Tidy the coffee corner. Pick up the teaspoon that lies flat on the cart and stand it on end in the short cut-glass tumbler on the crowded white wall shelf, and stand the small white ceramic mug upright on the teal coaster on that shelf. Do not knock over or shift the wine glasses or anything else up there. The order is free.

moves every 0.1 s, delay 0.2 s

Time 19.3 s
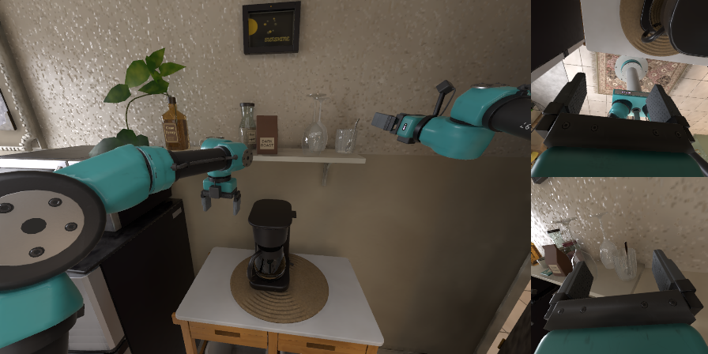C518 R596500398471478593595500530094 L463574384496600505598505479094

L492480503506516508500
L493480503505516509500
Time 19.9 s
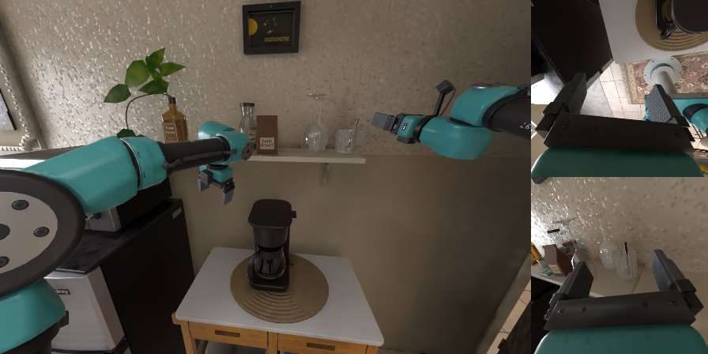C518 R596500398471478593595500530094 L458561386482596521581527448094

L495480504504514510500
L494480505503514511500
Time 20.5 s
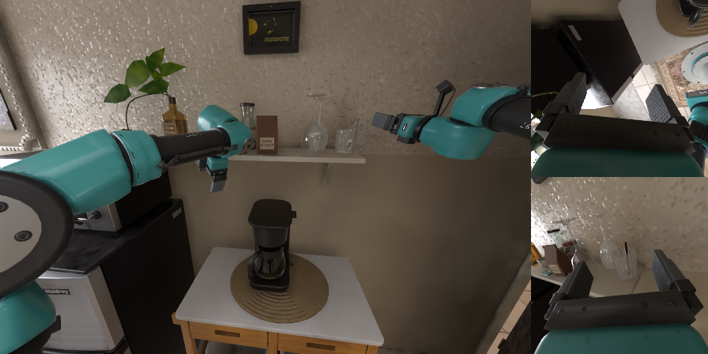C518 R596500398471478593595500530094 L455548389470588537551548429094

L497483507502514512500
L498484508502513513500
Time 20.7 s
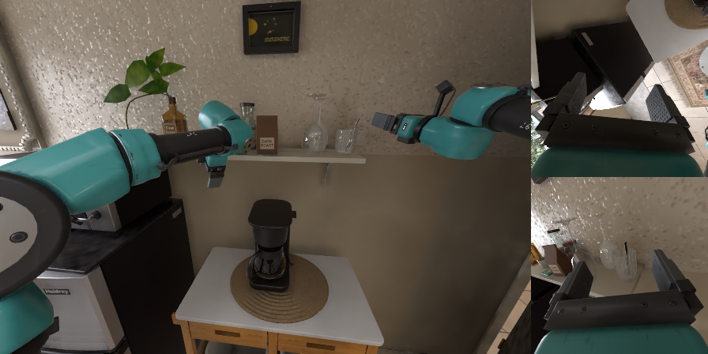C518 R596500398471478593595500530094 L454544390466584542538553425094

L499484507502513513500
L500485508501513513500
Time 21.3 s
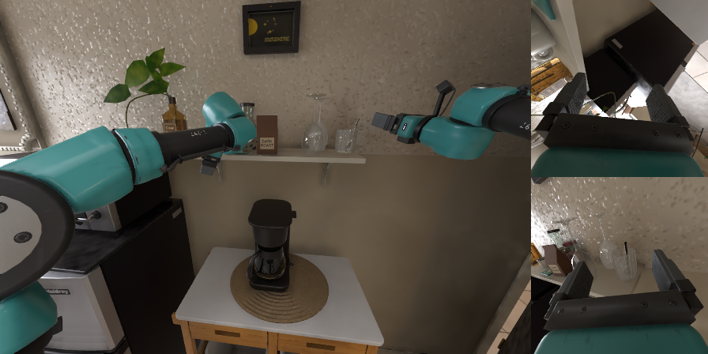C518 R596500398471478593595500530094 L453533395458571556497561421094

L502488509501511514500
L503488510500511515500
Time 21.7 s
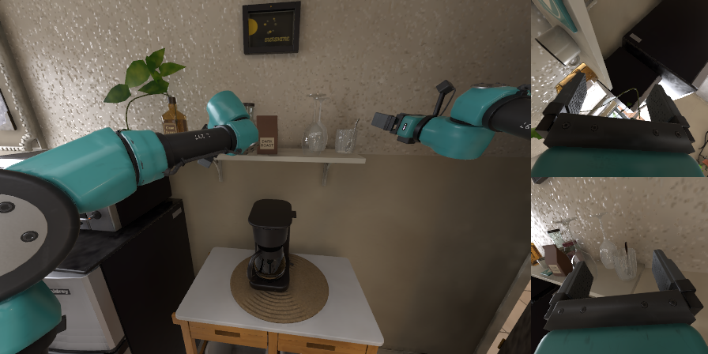C518 R596500398471478593595500530094 L454527400454561565470558424094

L504490510500510515500
L505490510500510516500
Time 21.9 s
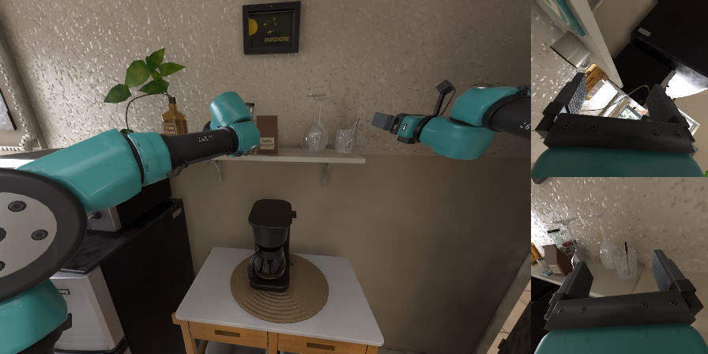C518 R596500398471478593595500530094 L455525402452555568458554427094

L505492511500509516500
L506492511500509516500
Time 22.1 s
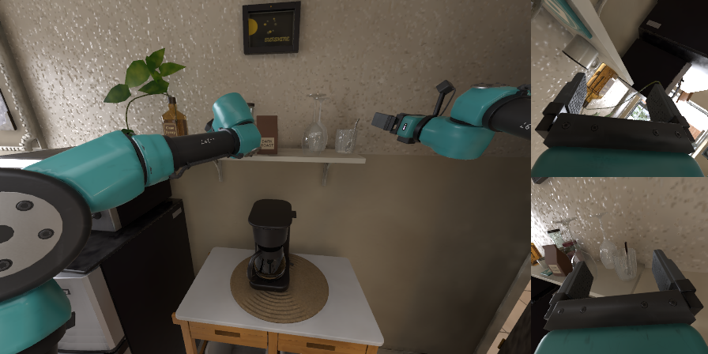C518 R596500398471478593595500530094 L456523404451550572446548431094

L507493511499508516500
L507493510499508517500
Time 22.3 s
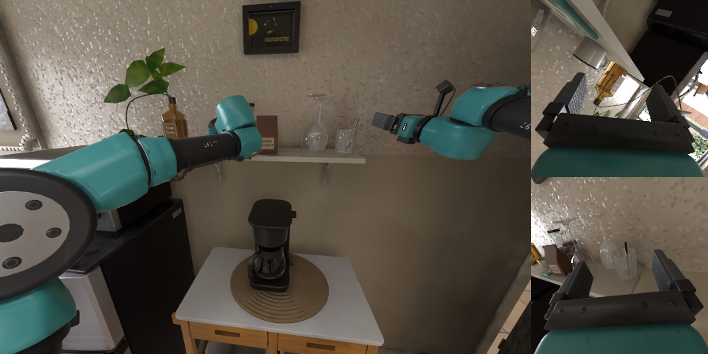C518 R596500398471478593595500530094 L457521406451544575436540435094

L507493510500508517500
L506493510500507517500
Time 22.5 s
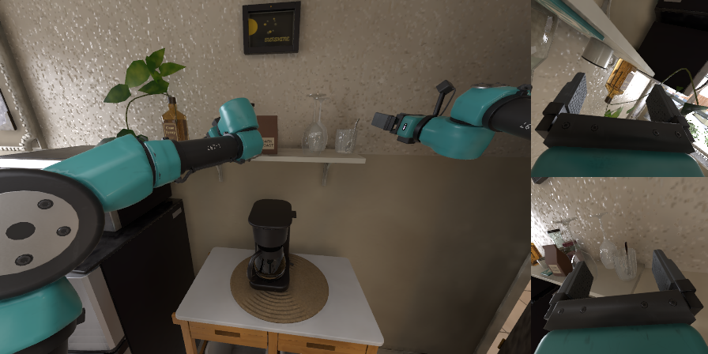C518 R596500398471478593595500530094 L459519409450538578428531438094

L507495511499507516500
L506495512499506515500
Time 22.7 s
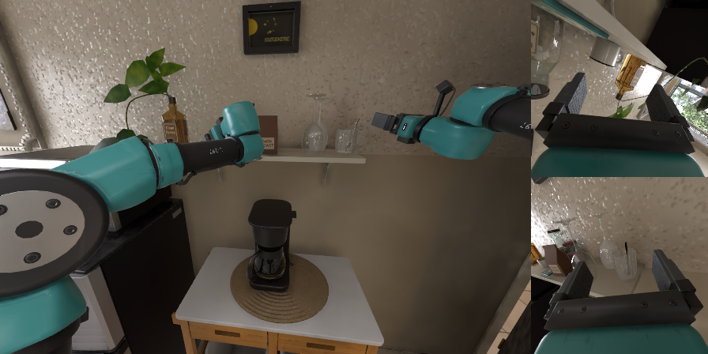C518 R596500398471478593595500530094 L460518411450532581420521443094

L501495517500505513500
L495496523500503509500
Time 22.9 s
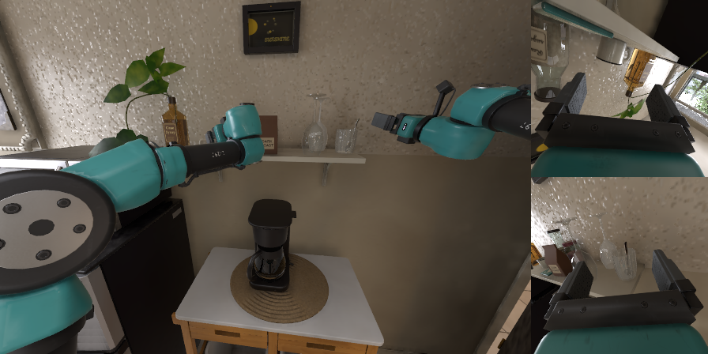C518 R596500398471478593595500530094 L462517413451526583416510447094

L487496528500502504500
L484498531500501502500
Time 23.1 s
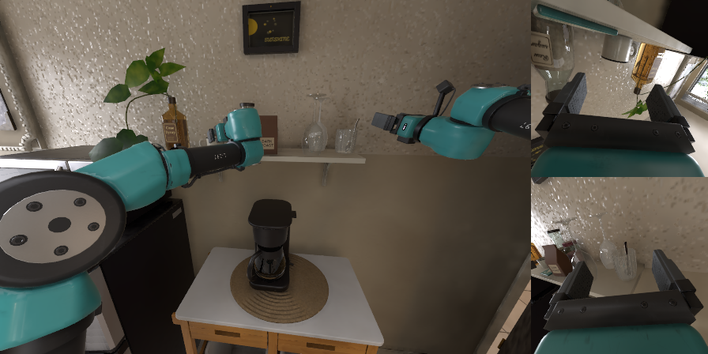C518 R596500398471478593595500530094 L462516418451522585414502450094

L486498523
L492499515
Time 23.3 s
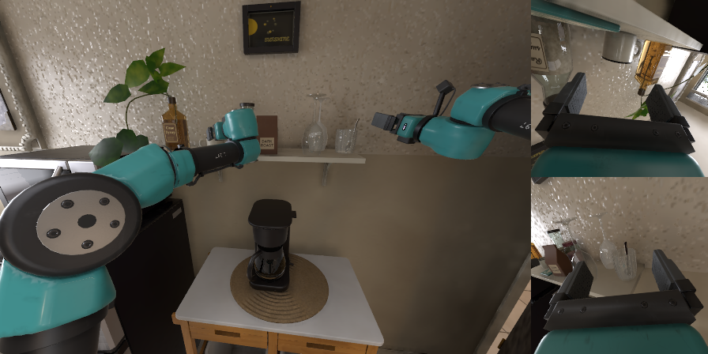C518 R596500398471478593595500530094 L459515424452521585413500451094

L496499507
hold
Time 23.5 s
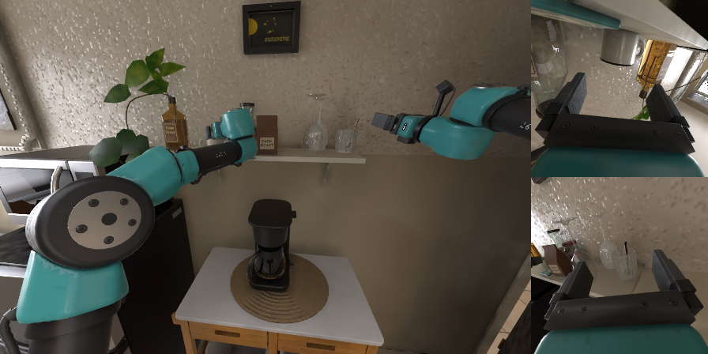C518 R596500398471478593595500530094 L456515429452521585413500451094

hold
hold
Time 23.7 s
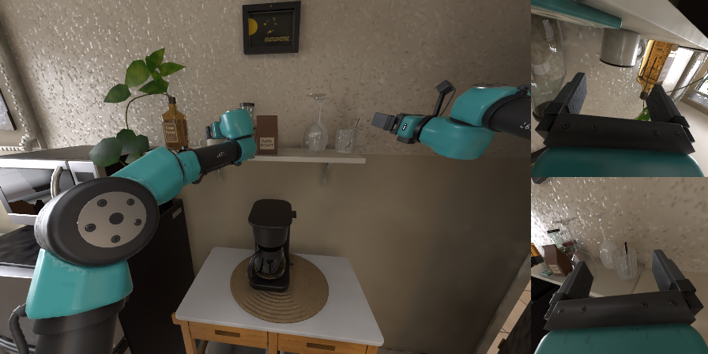C518 R596500398471478593595500530094 L455515430452521585413500451094

L497503504499500499500
L495507509497500498500
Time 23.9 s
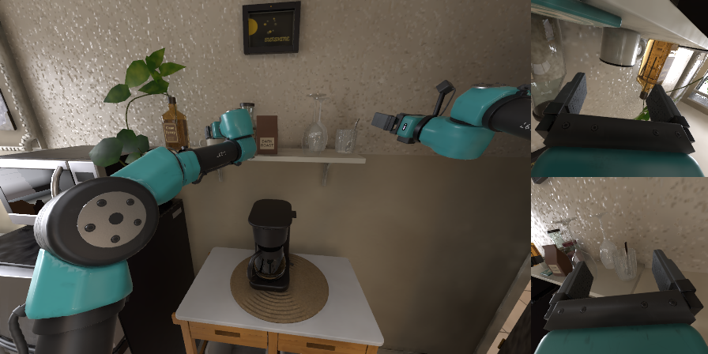C518 R596500398471478593595500530094 L455515430452521585413500451094

L491513515495500497500
L489517520493500496500
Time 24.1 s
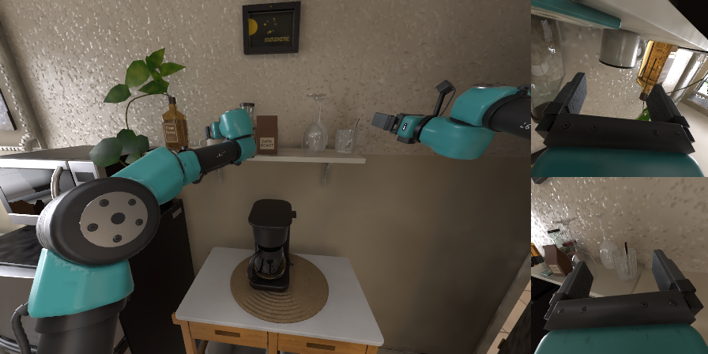C518 R596500398471478593595500530094 L454516431452522585413500451094

L487517523493500496500
L488513522495500497500
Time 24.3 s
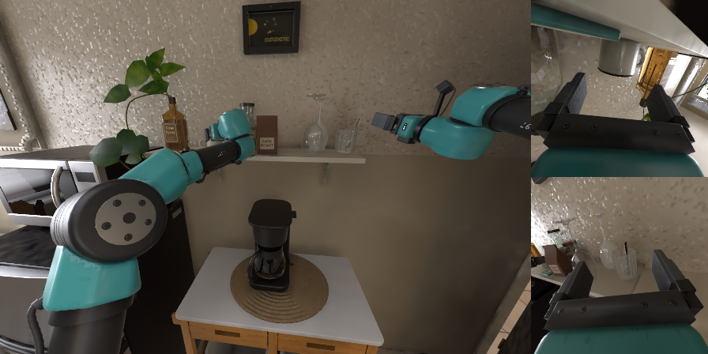C518 R596500398471478593595500530094 L452519435453527584413500451094

L488507519
L489504518
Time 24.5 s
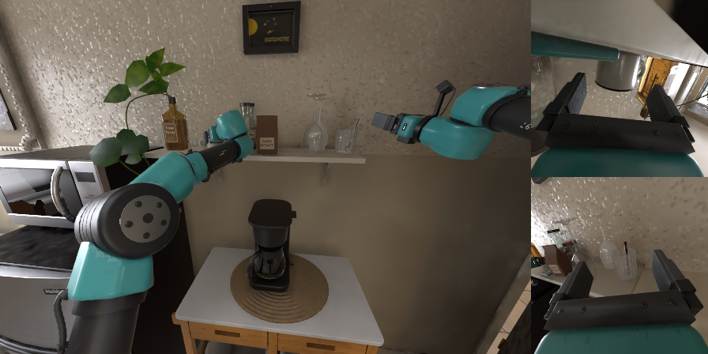C518 R596500398471478593595500530094 L450522440454533582413500451094

L491502516
L492502515
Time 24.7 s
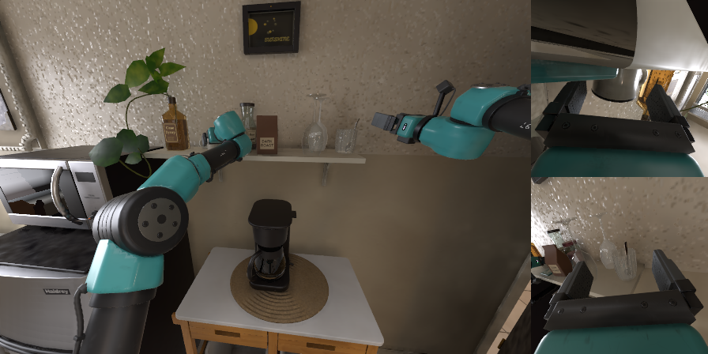C518 R596500398471478593595500530094 L447524444454534582413500451094

L494501511
L496501506
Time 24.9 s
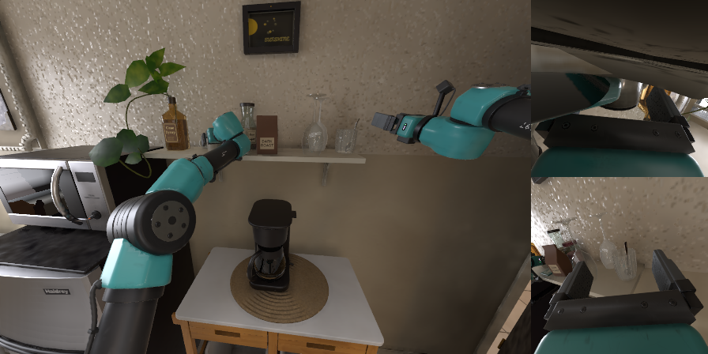C518 R596500398471478593595500530094 L445524448454534582413500451094

hold
L500500501
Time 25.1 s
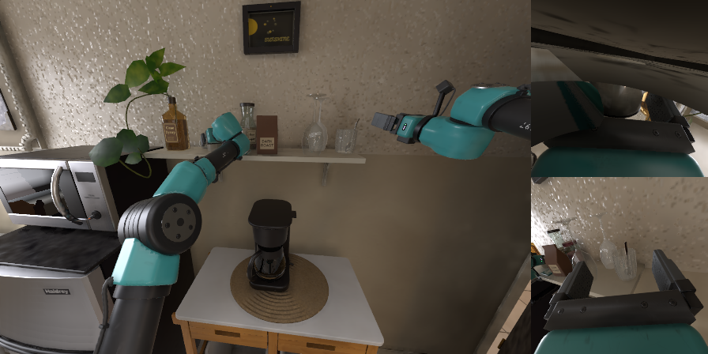C518 R596500398471478593595500530094 L444524450454534582413500451094

hold
L500500500500500500460
